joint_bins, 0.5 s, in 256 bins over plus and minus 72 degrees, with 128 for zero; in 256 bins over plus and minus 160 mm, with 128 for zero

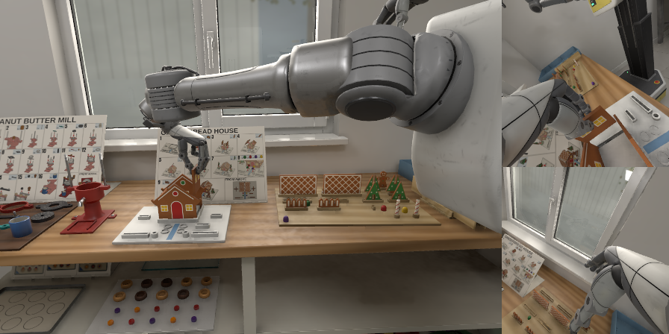R joints 97 58 -41 109 -103 93 -106, 539 -53 1395, 17 28 -94, 98 4 19, 104, tips 9 -10 133, 25 112 135, 7 113 135, -11 113 131. L joints 61 67 -54 54 124 -101 -99, 616 511 1018, -6 -5 -100, 21 98 -6, 2, tips 17 -40 134, 26 -59 135, 7 -58 136, -11 -46 60. Torso joints 789. Base. Camera -309 477 1281, 95 -15 -27, -16 -99 -2

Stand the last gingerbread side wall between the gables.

128 128 128 128 128 128 128 255 128 128 128 128 128 128 128 128 128 128 128 128 120 132 131 137 129 138 123 0 128 128 128 128 128 128 128 128 128 128 128 128 128 128 128 128
